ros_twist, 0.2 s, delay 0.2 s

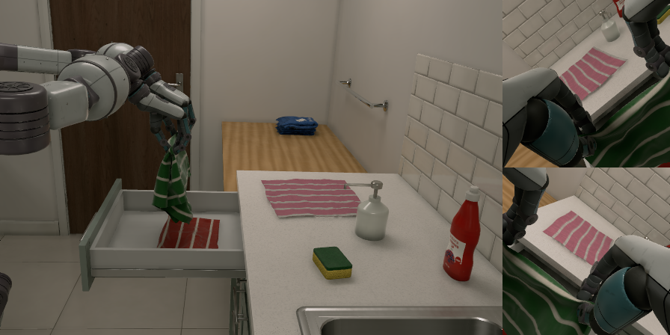R 709 -105 1095, 8 0 -100, 100 -3 8, 0, tips 22 49 151, 30 69 153, 6 71 153. L 739 58 1095, 9 -3 -100, -94 33 -9, 1, tips 22 -49 152, 30 -69 154, 6 -72 154. Base. Camera 624 -1429 1503, 23 92 -33, 97 -22 5

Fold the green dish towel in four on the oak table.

right_twist: {linear: {x: 0.000, y: 0.000, z: 0.000}, angular: {x: 0.00, y: 0.00, z: 0.00}}
right_gripper: {position: 0.000}
right_thumb: {thumb_x: 0.000, thumb_y: 0.000, thumb_z: 0.000}
right_index: {index_x: 0.000, index_y: 0.000, index_z: 0.000}
right_middle: {middle_x: 0.000, middle_y: 0.000, middle_z: 0.000}
left_twist: {linear: {x: 0.000, y: 0.000, z: 0.000}, angular: {x: 0.00, y: 0.00, z: 0.00}}
left_gripper: {position: 0.000}
left_thumb: {thumb_x: 0.000, thumb_y: 0.000, thumb_z: 0.000}
left_index: {index_x: 0.000, index_y: 0.000, index_z: 0.000}
left_middle: {middle_x: 0.000, middle_y: 0.000, middle_z: 0.000}
cmd_vel: {linear: {x: -0.015, y: -0.049}, angular: {z: 0.00}}
